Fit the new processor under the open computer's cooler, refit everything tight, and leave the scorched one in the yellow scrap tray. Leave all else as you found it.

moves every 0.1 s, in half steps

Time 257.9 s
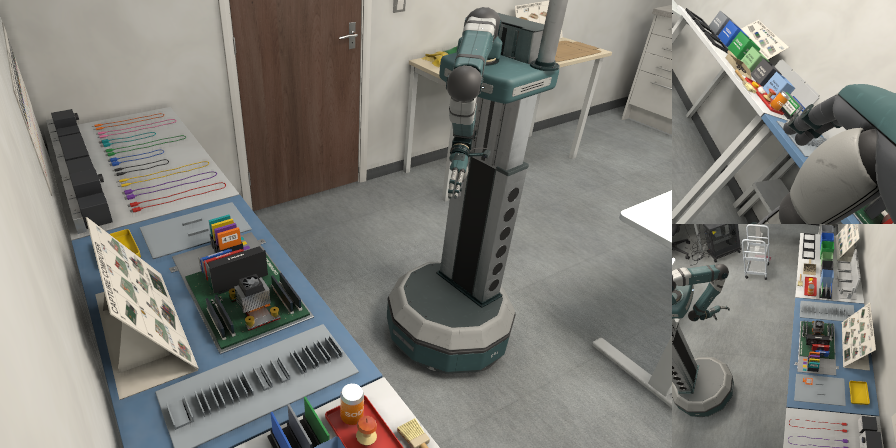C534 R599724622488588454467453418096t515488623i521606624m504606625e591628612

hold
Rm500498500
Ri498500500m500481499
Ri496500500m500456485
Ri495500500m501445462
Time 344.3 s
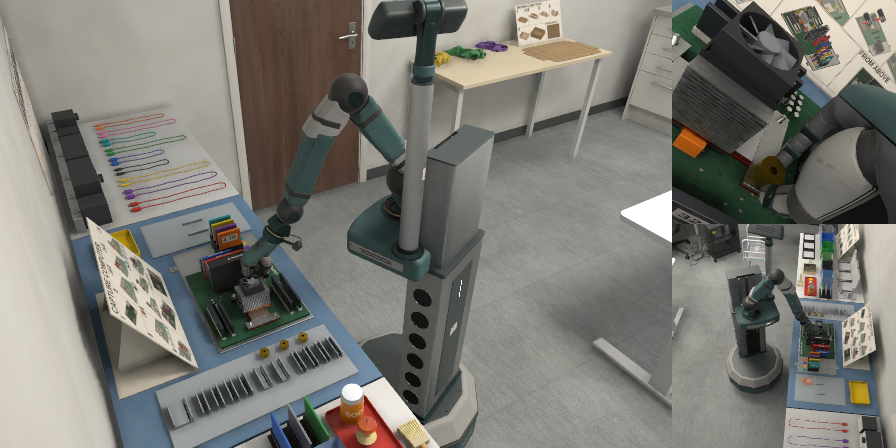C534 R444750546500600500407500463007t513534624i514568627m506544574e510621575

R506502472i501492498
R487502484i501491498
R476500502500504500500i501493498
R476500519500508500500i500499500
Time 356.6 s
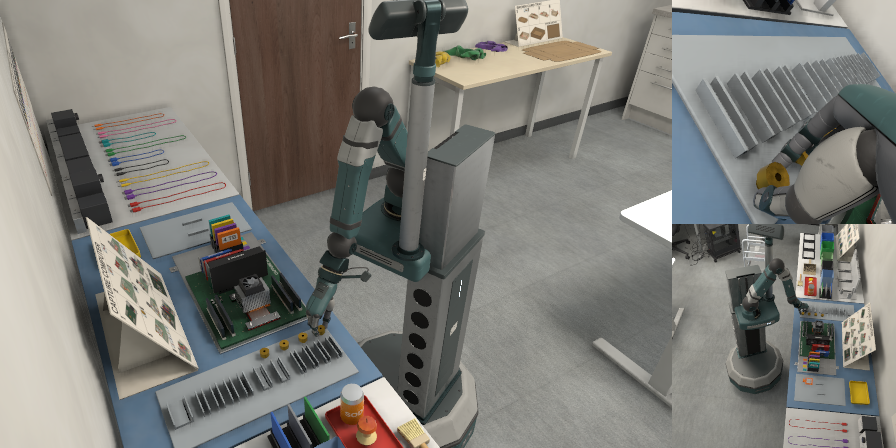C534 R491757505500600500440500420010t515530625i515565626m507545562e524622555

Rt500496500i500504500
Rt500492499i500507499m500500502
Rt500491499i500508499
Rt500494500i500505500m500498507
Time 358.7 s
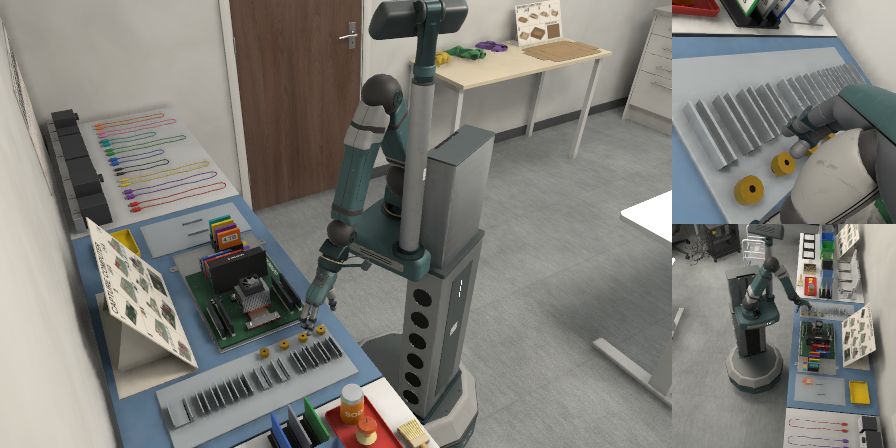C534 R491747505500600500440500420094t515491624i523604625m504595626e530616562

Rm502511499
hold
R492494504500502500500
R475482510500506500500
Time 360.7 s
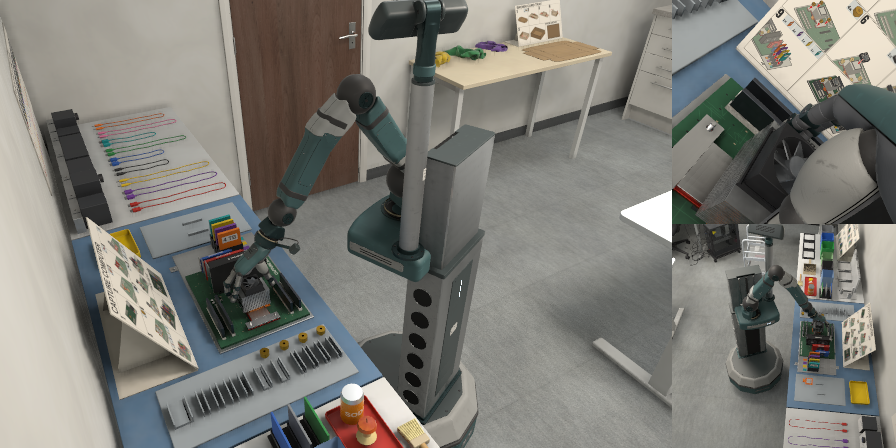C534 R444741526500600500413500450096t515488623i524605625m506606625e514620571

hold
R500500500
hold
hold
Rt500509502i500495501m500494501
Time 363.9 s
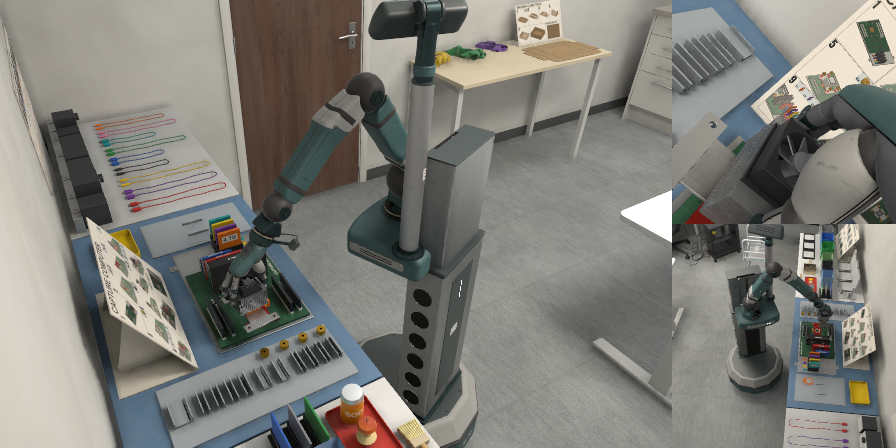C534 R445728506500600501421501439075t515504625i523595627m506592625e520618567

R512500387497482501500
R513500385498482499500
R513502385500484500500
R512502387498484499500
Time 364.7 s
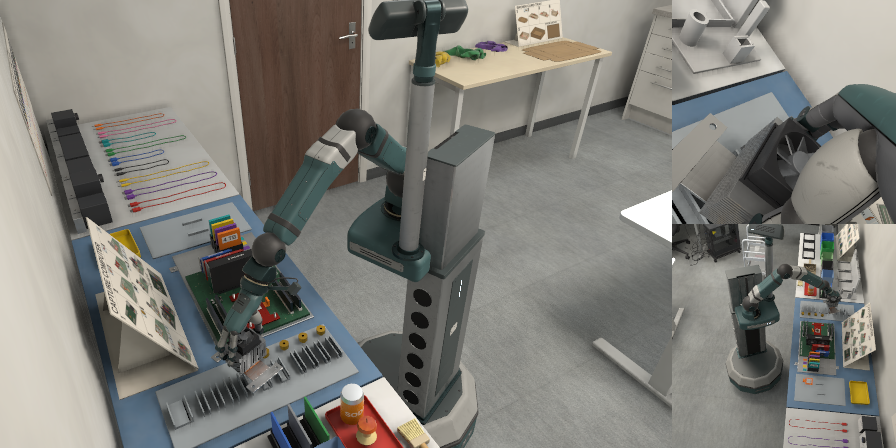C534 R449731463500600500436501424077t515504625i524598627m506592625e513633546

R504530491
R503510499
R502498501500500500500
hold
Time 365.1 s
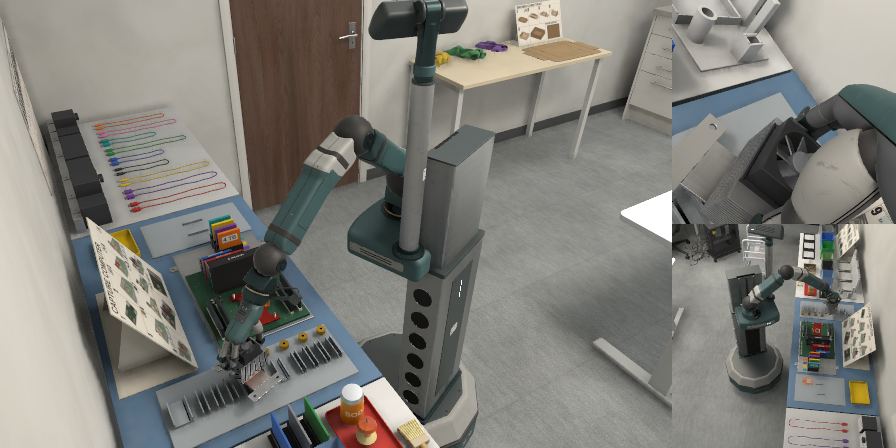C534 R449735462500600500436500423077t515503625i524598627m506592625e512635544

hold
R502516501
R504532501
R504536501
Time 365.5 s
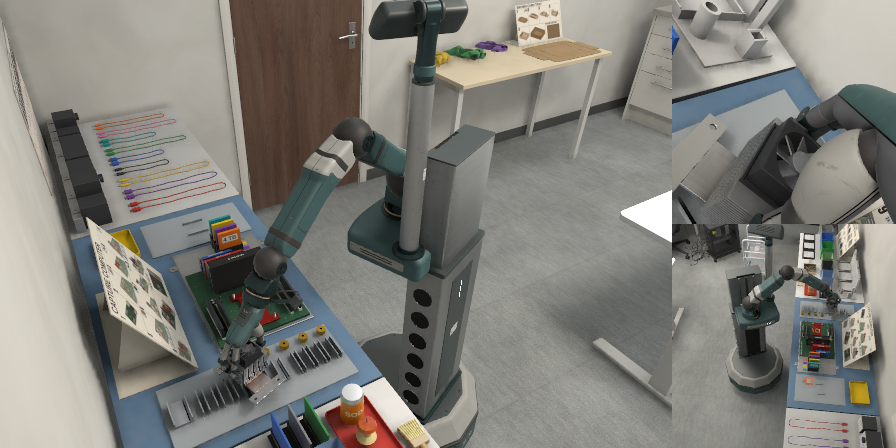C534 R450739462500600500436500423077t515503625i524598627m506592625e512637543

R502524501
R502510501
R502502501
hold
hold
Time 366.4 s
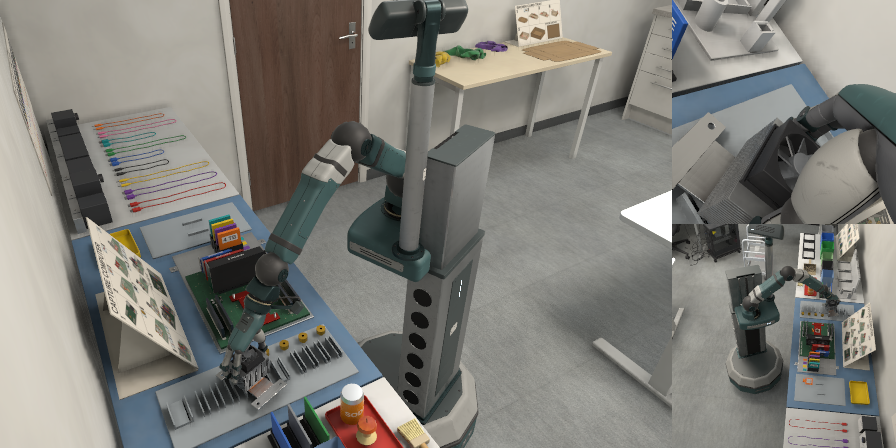C534 R450743462500600500436500423081t515500625i524599626m506593625e511638542

Rt500488498i500503499m500514499
Rt500486497i500504499m500513500
Rt500489498i500505499m500509500
Rt500496499
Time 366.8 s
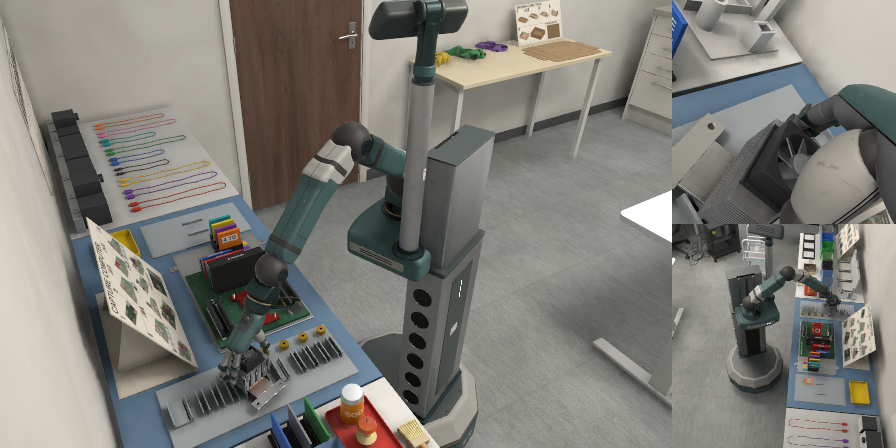C534 R450743462500600500436500423096t515487622i524604625m506606625e511638542

hold
Rt500501501i500502499
hold
Ri500503499
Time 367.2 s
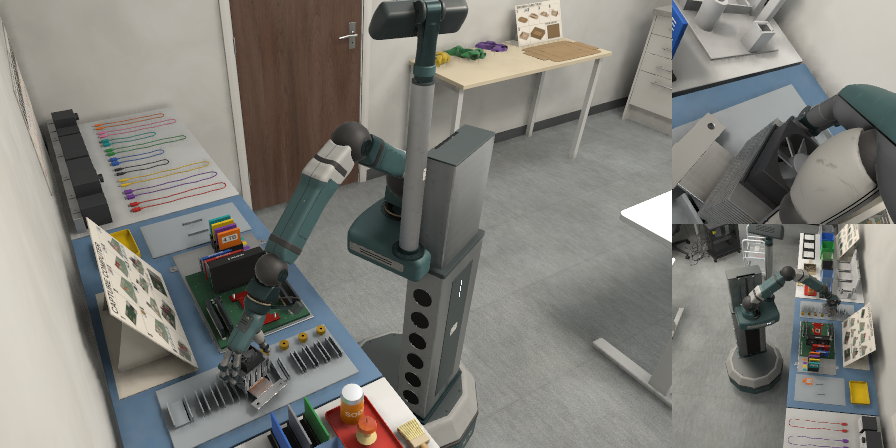C534 R450743462500600500436500423096t515487623i524602626m506607625e511638542

hold
hold
R499494502
R499484502
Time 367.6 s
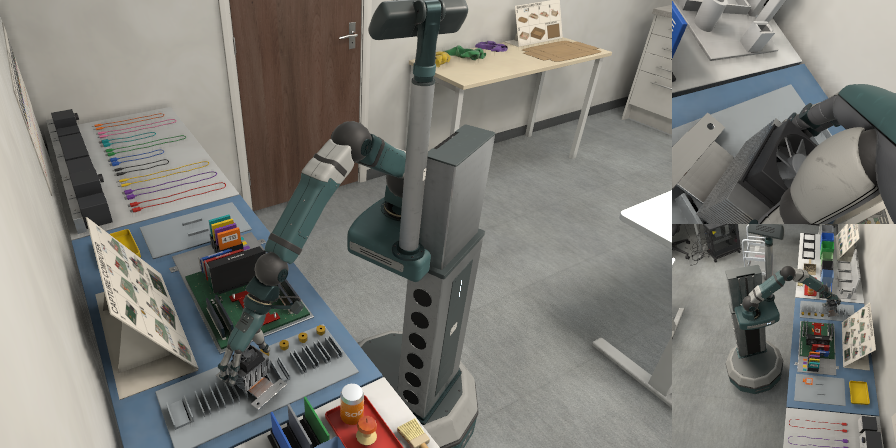C534 R450742462500600500436500423096t515488623i524605624m506607625e511638542

R502470501
R502454501
R500442500
R500438500
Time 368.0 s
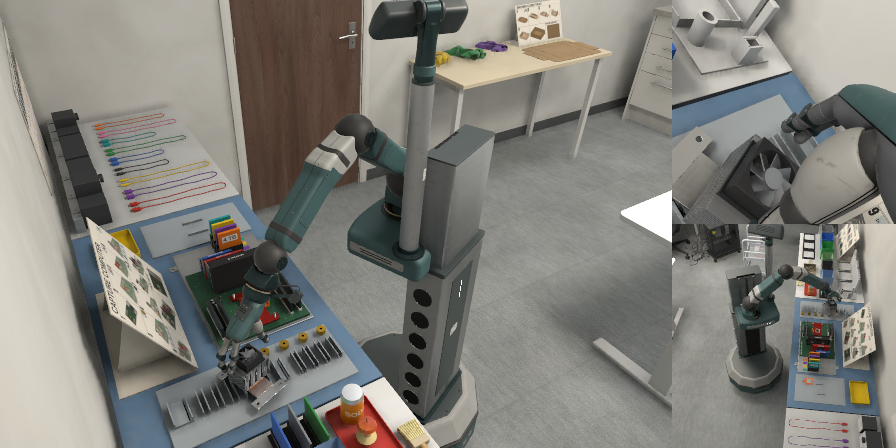C534 R450732462500600500436500423096t515488623i524605624m506607625e513634545

R500450500
R500474500
hold
R500500500
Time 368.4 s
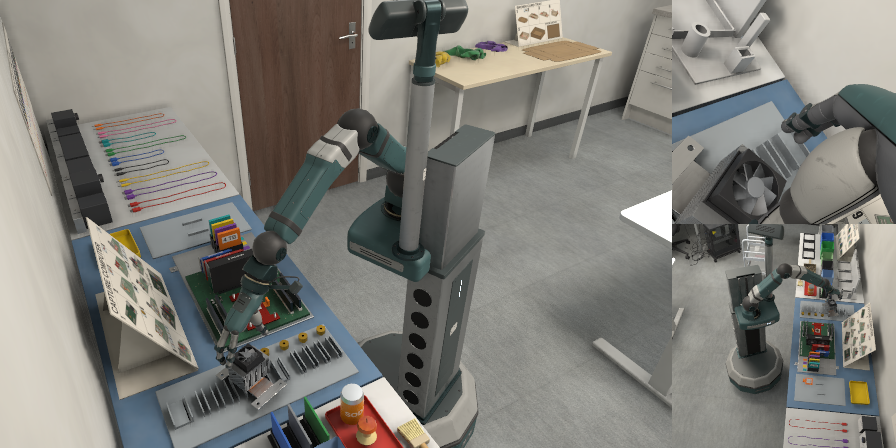C534 R450728462500600500436500423096t515488623i524605624m506607625e515632546

hold
R500498517500502500500t500514502i500488501m500488500
R496500544500506500500
R492500574500510500500t500514501i500488500m500488500
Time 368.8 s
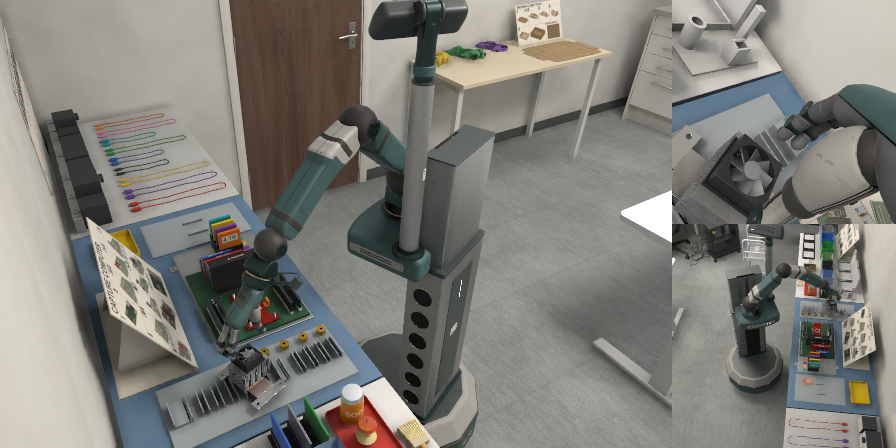C534 R449727468500600500434500425082t515498625i524594626m506596625e515630548

R490500601500512500500t500507500i500497499m500495500
R489500615500516500500i500497500m500495500
R487502619500516500500t500494499m500499500
R485508618502516501500t500503501i500494501m500493500
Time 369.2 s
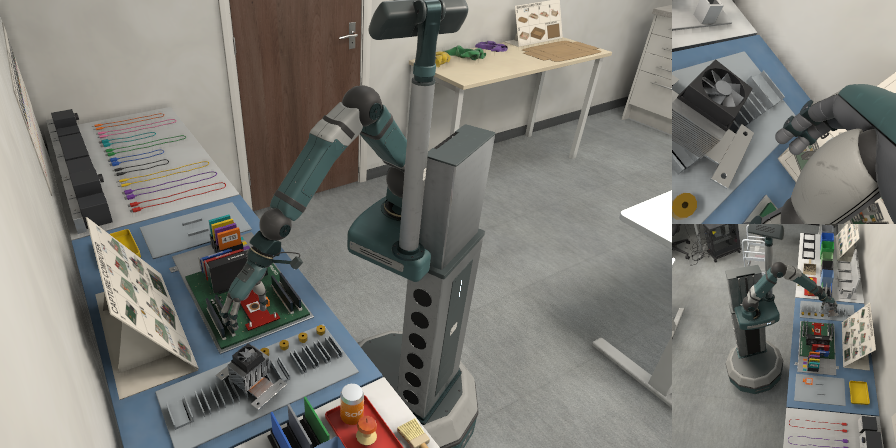C534 R447728490500600499426499432075t515501625i524590625m506591625e517623559

R482518617502516501500t500499500i499500500m500499500
R479524618502518501500t500511500i500496500m500496500
R479528618501518503500t501521498i499492500m500492499
R480532616501518503500t501530496i499486499m500487498
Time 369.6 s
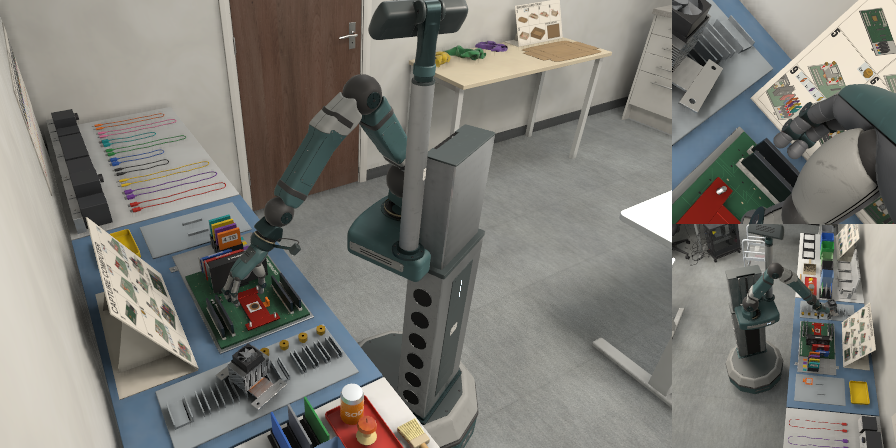C534 R444733514498600500418498442052t516517625i523583626m506584625e518619568

R481540613501518503500t500492499i500505500m500504500
R482556594502516501500
R489580564502510501500
R493586536502504501500
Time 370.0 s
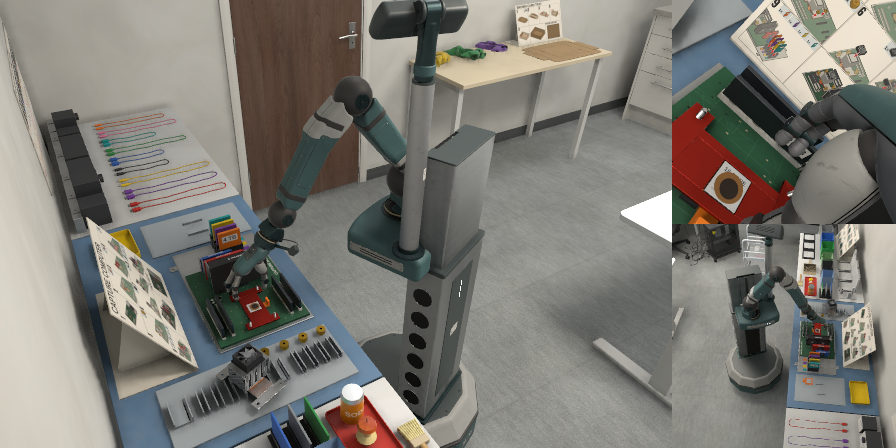C534 R442746530497600501413498450070t515505624i523590626m506590625e512621571

R496570516
R498548506
R499532502
R499520502
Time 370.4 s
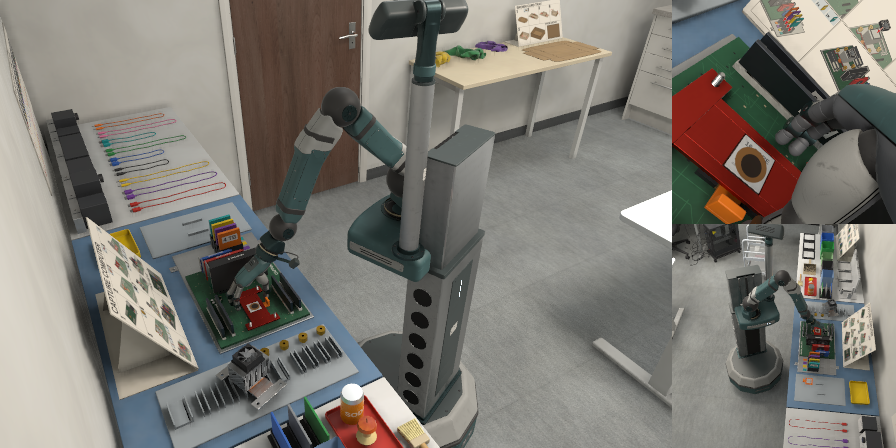C534 R441756531497600502413498451071t515504624i523590626m506590625e505627568

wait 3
R500502500
hold
hold
R500502500
hold
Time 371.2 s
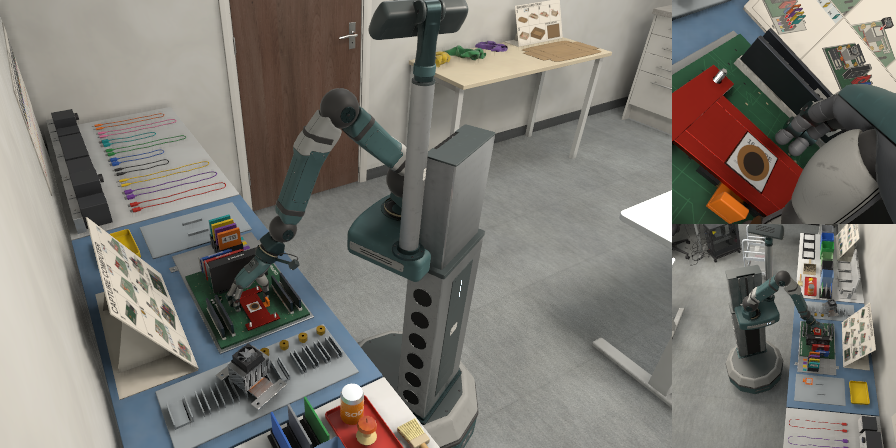C534 R441756531497600502413498451072t515504624i523590626m506590625e504627567

hold
Rt500506500i500497500m500495500
R500500500
Rt500506500i500497500m500495500
R500500500t500506500i500496500m500495500
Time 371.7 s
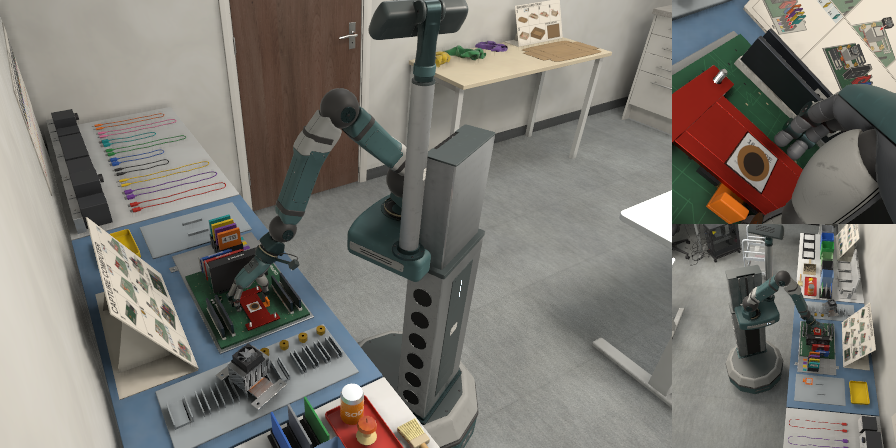C534 R441756531497600502413498451063t515508624i523587626m506585625e504627567

Rt500505500m500495500
Rt500505500i500496500m500495500
Rt500505500i500496500m500495500
Rt500505500i500496500m501500500
Rt500500501i500496500
Ri500499500m500501500
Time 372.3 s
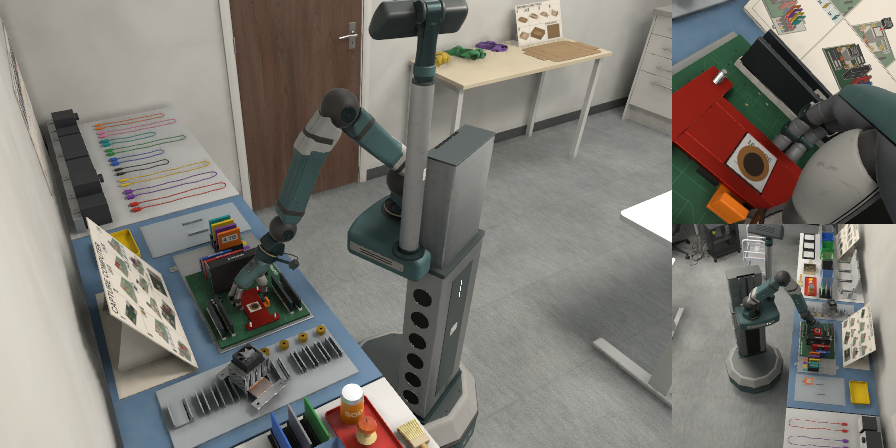C534 R441756531497600502413498451054t515512625i523581626m507582625e504627567

Rt501509499i500496499m499494499
Rt501520497i500491499m499489498
Rt502528494i499487498m499486497
Rm500487497
Rt502527494i499486498m500485496
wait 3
R500494500
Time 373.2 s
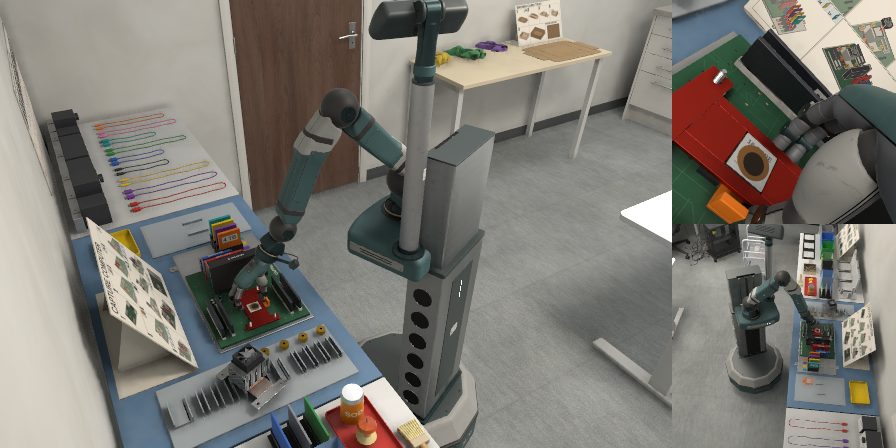C534 R441756531497600502413498451050t515515624i524580625m507580625e504627567

R500488500
R500482500
R500478500
R500476500
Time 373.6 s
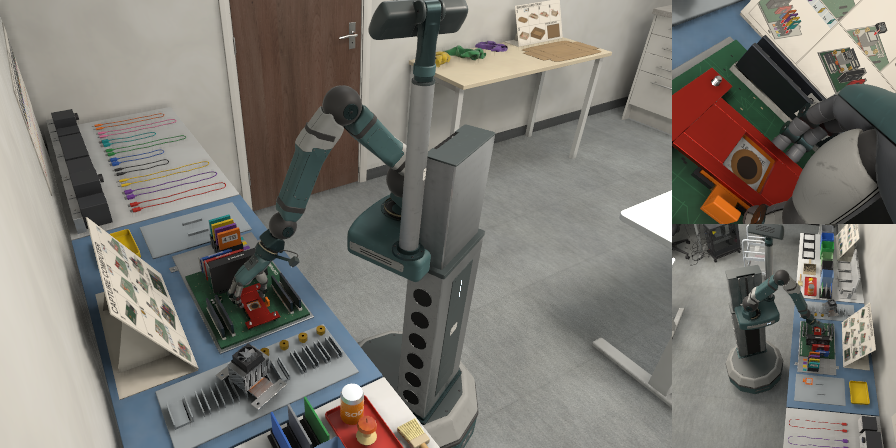C534 R441753531497600502413498451050t515515624i524580625m507580625e506625568

R500476500
R500476500
R500474500
R500460500
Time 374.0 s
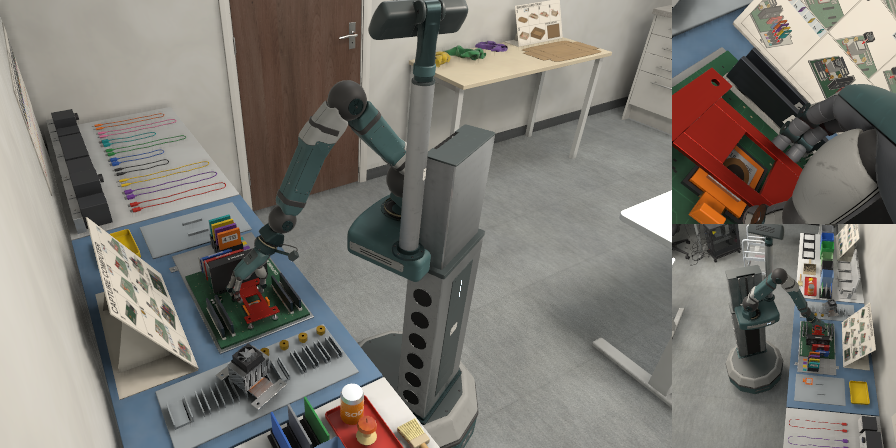C534 R441749531497600502413498451050t515515624i524580625m507580625e509623570

R500440500
R500416500
R497402507500502500500
R479416533500508500500
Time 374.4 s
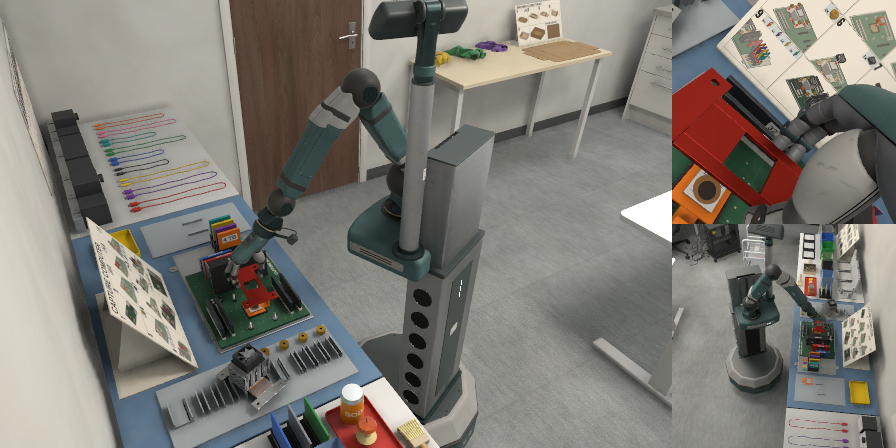C534 R441733531497600502413498451050t515515624i524580625m507580625e519616575

R460442562500516500500
R446472582501520498500
R438490592503522499500
R436498598503522499500
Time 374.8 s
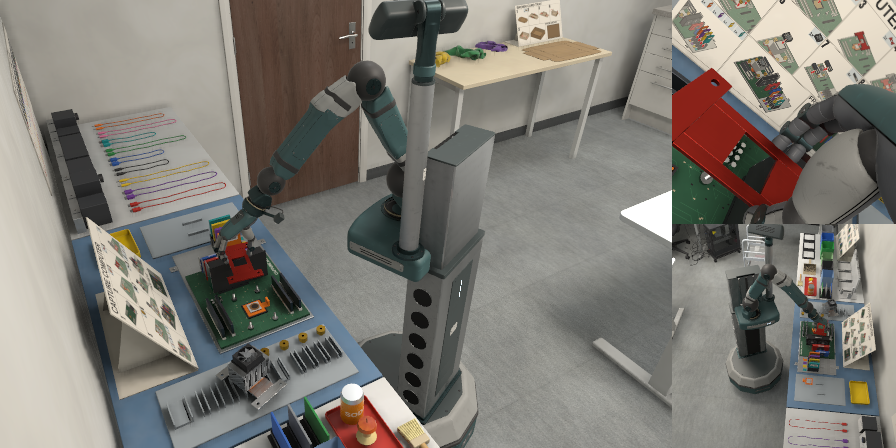C534 R431725546497600502407499463050t515515624i524580625m507580625e520615581

R435500599502522501500
R437500598502522501500
R439502601502520501500
R437500600502520501500
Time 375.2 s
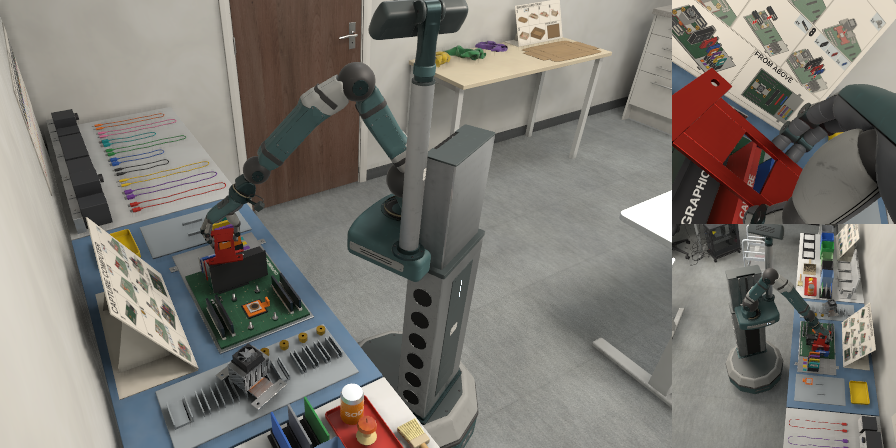C534 R418725565498600504403499477050t515515624i524580625m507580625e514617586

R437500600502520501500
R437500600502518501500
R437500600502518501500
R437500600502516501500
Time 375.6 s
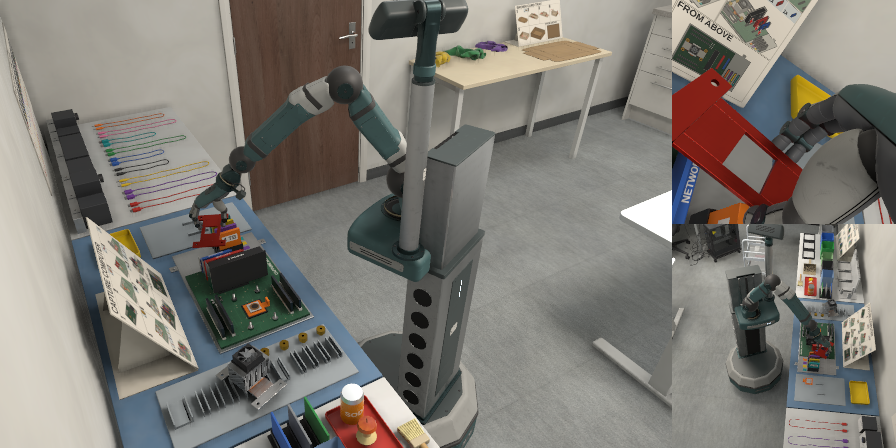C534 R406725584499600505400500490050t515515624i524580625m507580625e506621591

R439500601502516501500
R439502599502516501500
R439500599502514501500
R437500598502514501500
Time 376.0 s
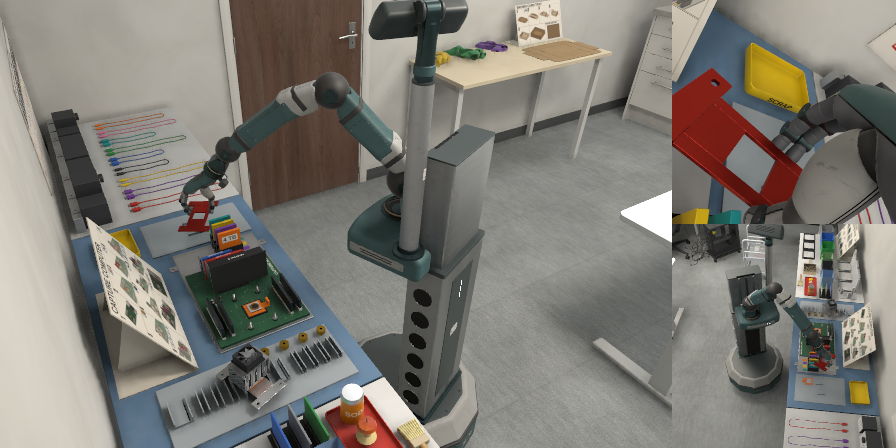C534 R393725604500600506400500501050t515515624i524580625m507580625e497628598

R440502597502514501500
R443518596502512501500
R447536591502512501500
R452556582500510500500
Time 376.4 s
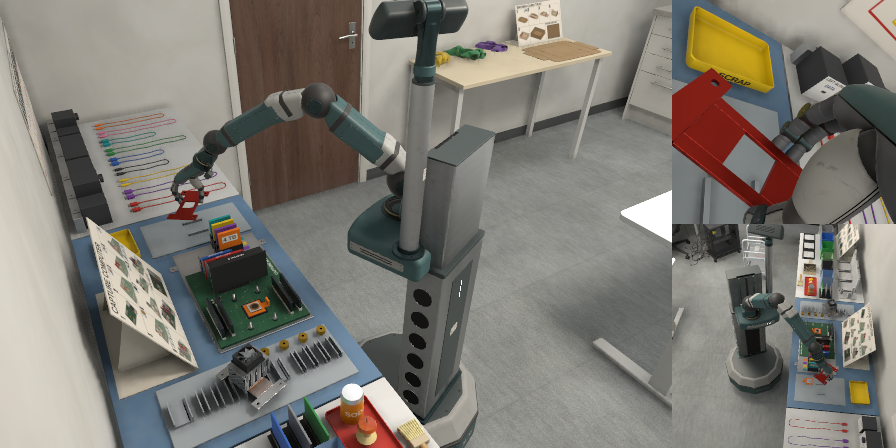C534 R381729623502600506401501511050t515515624i524580625m507580625e488639605

R458566572500510500500
R467562560501508503500
R476550547501506503500
R486528525
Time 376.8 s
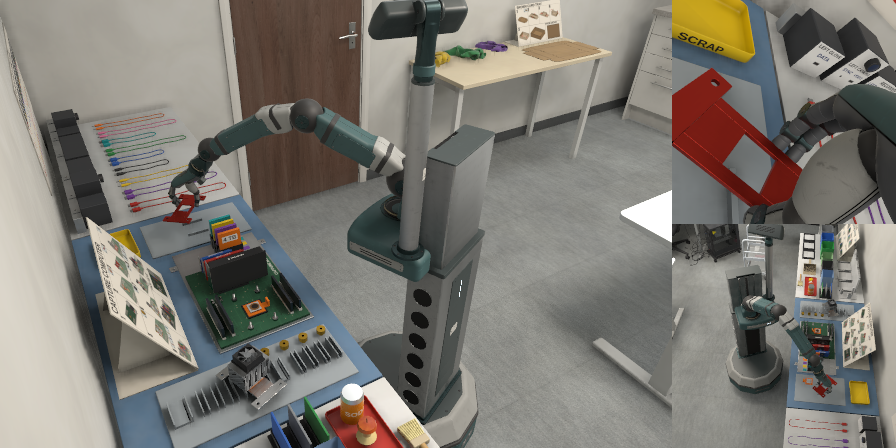C534 R374740635502600506401501516050t515515624i524580625m507580625e480652611

hold
hold
hold
R515524510500502500500
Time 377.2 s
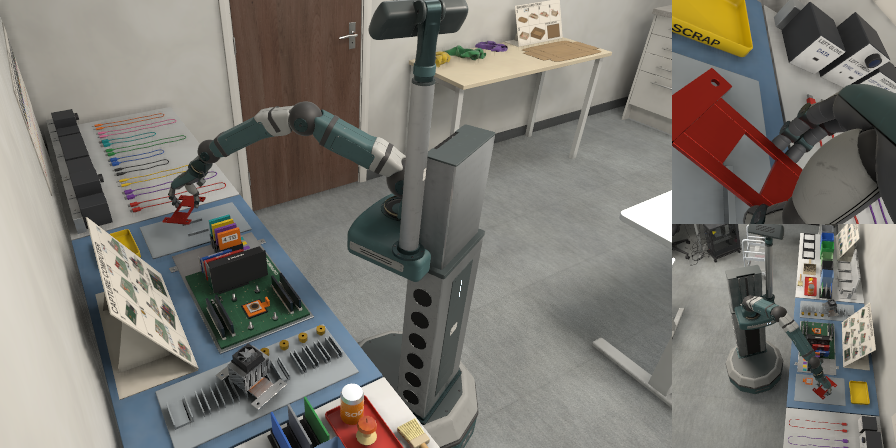C534 R373742637502600506401501517050t515515624i524580625m507580625e479653612

R528548517500504500500
R527562514
R514560508
R506550502
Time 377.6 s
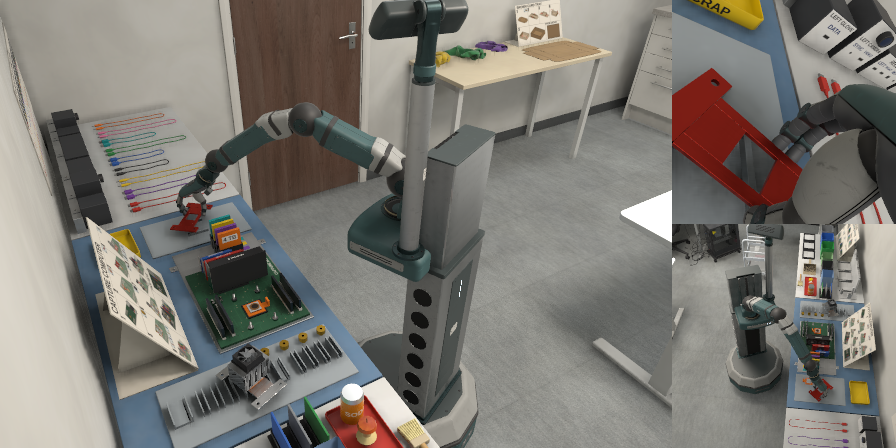C534 R377753639502600506402501519050t515515624i524580625m507580625e479656614

R502532501
hold
R500502500
hold
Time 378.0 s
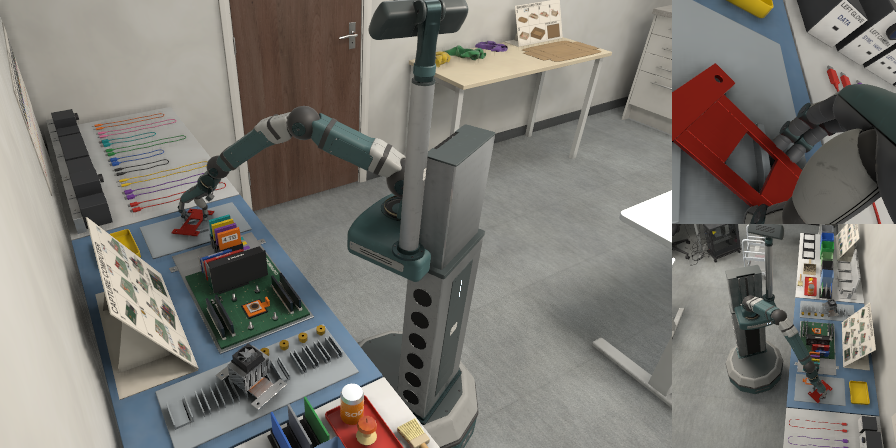C534 R378757639502600507402500519050t515515624i524580625m507580625e478658614

hold
Rt501521496i499490499m500489498
Rt500507500i500496500m500496500
Rt500499500i500501500m500501500
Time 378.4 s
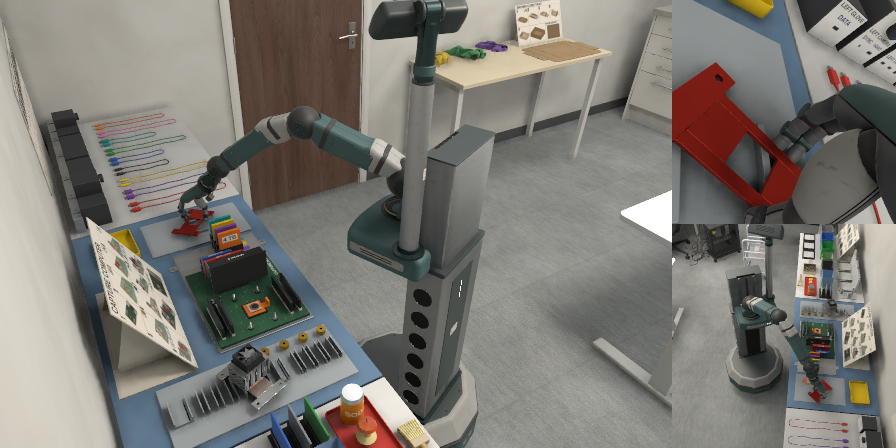C534 R378757640502600507402500519052t515513624i524580625m507580626e478658614

Rt500497500i500503500m500503500
Rt500496500i500505500m500505500
R502500501t500491500i500510500m500510500
Ri500506500m500506500
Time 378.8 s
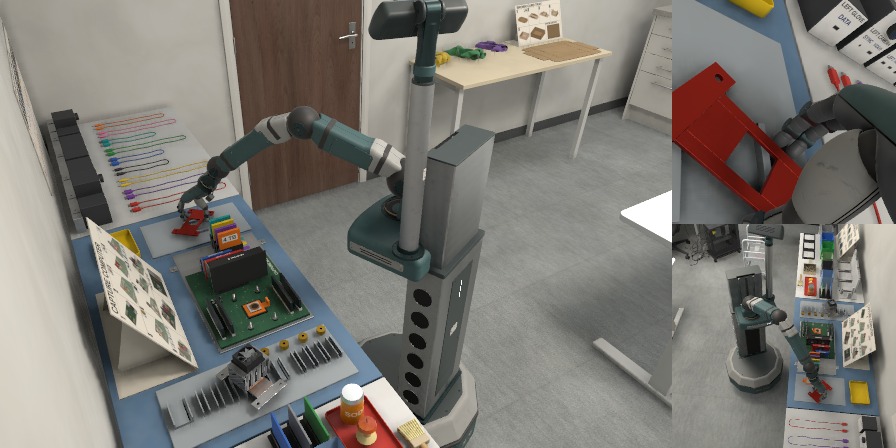C534 R378757640502600507402501519066t515507625i524588625m507588626e478658614

Rt500496500
R500498500
R500484500t500501500
R500466500499502502500
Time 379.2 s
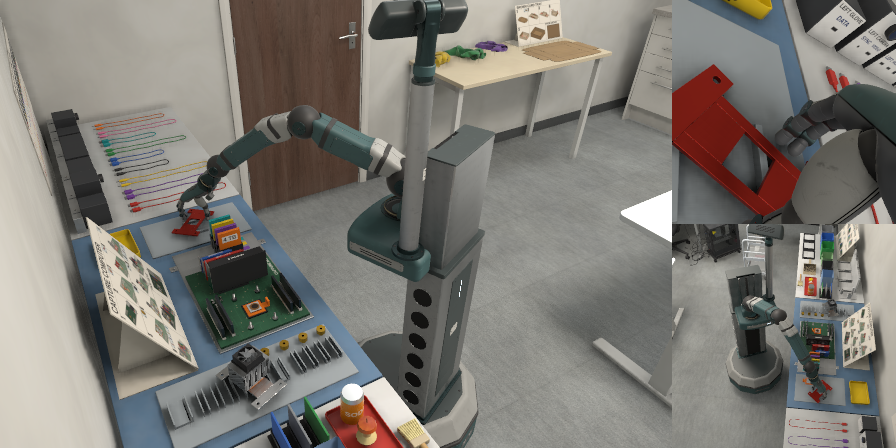C534 R378756640502600507402501519069t515505625i524589625m507589625e478657614

R509440499497504501500
R520426499496506500500
R536430496493512502500
R544450495490516503500
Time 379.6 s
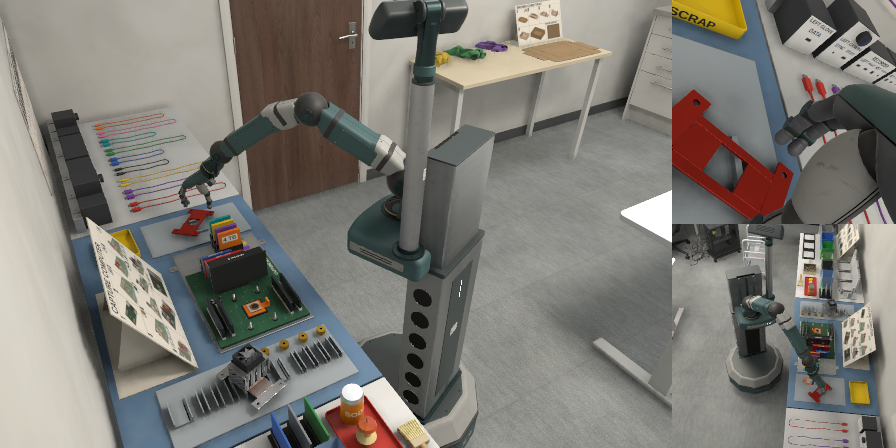C534 R383742639500600503403499525069t515505625i524589625m507589625e484647613

R534474496491512501500
hold
hold
R499500502500500500500
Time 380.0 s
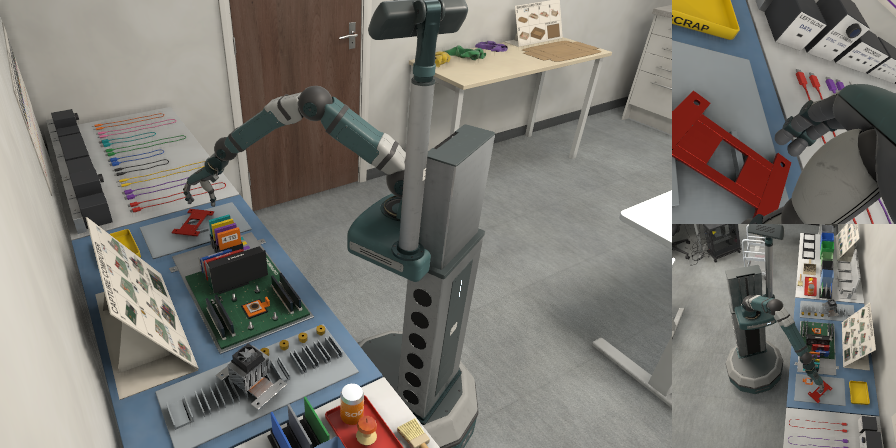C534 R386740638500600500404500528069t515505625i524589625m507589625e487642612

hold
hold
hold
Rt500498500i499502500m499494499
R500500500t500493500i496508500m498478490
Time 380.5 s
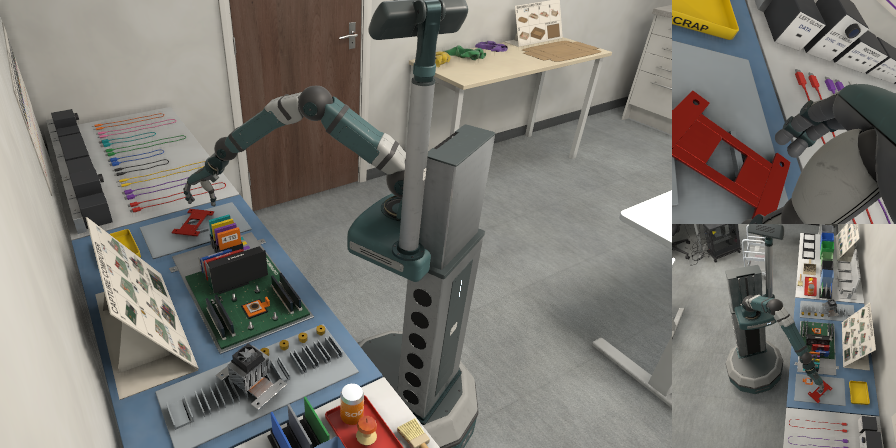C534 R386740638500600500404500529069t515504625i523590625m506585625e487642612

Rt500487500i493513500m498459469
Rt500485498i493514498m500465458
Ri495508498m501479461
hold
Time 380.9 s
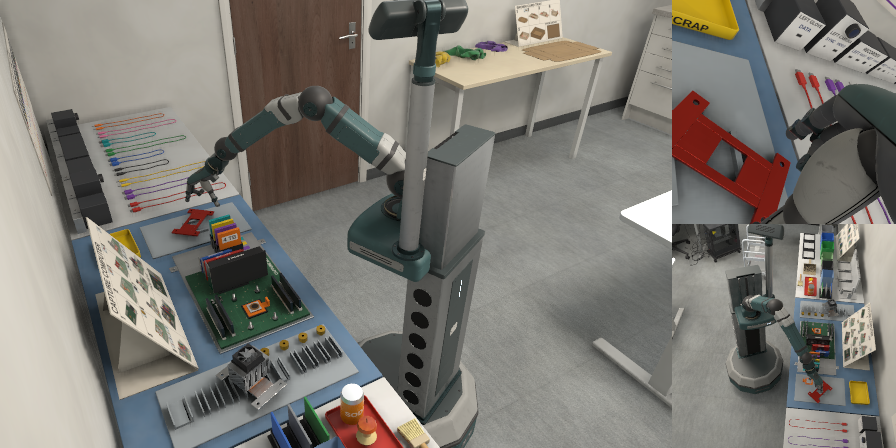C534 R386740638500600500404500529070t515489623i516603625m506545579e487642612

hold
Rt500499500
Rm500500499
R503494497t500514502i499491501
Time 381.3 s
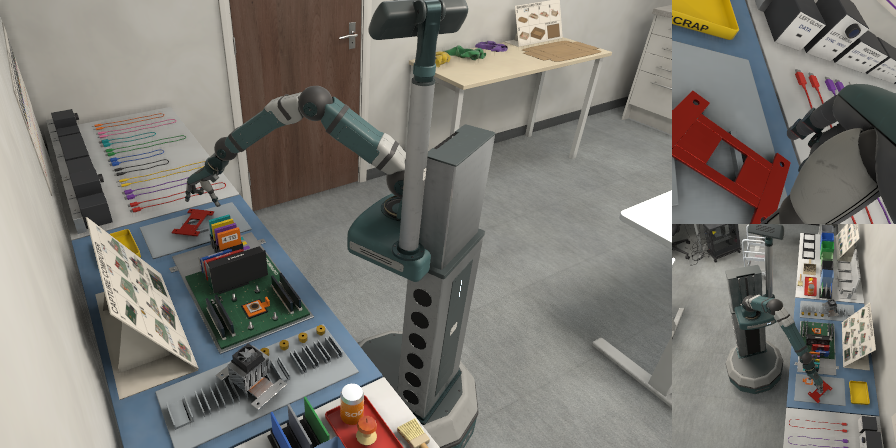C534 R386740638500600500404500529071t515488623i515603625m506544575e487642612

R513474488500498500500t500517502i499487501
R525452473500496500500i500489500
R538436455500494500500t500509500
R547436438500492500500t500509499i500493499
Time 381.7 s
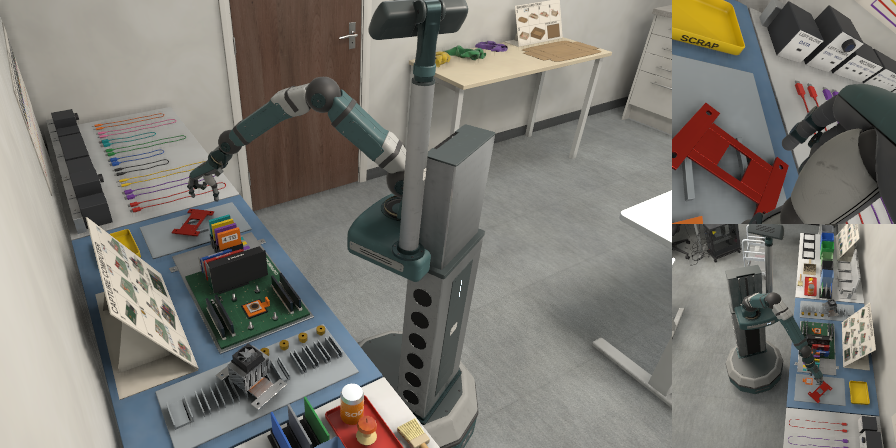C534 R390732633499600500404499526047t515505625i515590625m506544574e493634609

R553452422501490498500t500510500i500489500
R556472412499488497500t500510500i500488500
R557490406499486497500t500510500i500488500
R558498402501484498500t500509500i500488500
